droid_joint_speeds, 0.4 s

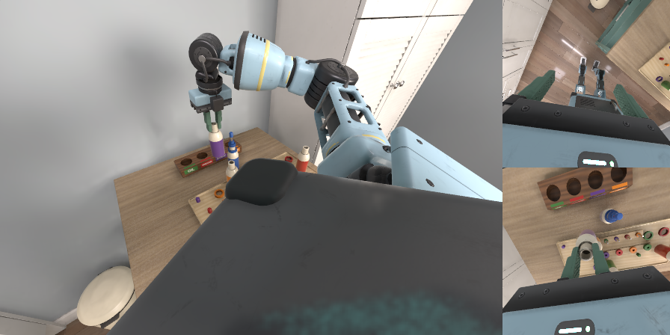R joints 127 72 -99 99 -87 97 50, 456 -460 1138, 12 -5 -99, -40 -92 0, 23. L joints 125 32 -69 110 120 -113 87, 341 132 1274, 0 0 -100, 0 -100 0, 110. Torso joints 490. Base. Head -60 42. Camera 92 -73 1420, 37 -64 -67, -87 -50 0

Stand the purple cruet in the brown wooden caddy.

[-0.20, -0.38, 0.01, -1.11, -0.06, -0.15, -0.73, 1.00, 0.00, 0.00, 0.00, 0.00, 0.00, 0.00, 0.00, 0.00, 0.000, 0.000, 0.000, 0.000, 0.00, 0.00]
